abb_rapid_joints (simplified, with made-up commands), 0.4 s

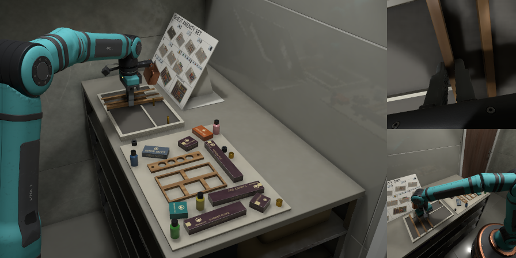R joints -55 16 92 2 73 47, 481 609 38, -4 -1 -100, -12 99 0, 11. Camera 311 -718 744, 26 81 -53, 95 -31 1
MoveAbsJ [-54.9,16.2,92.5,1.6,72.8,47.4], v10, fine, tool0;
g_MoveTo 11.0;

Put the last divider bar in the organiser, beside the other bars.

MoveAbsJ [-55.1,16.1,93.5,0.6,70.7,47.9], v20, fine, tool0;
g_MoveTo 0.0;
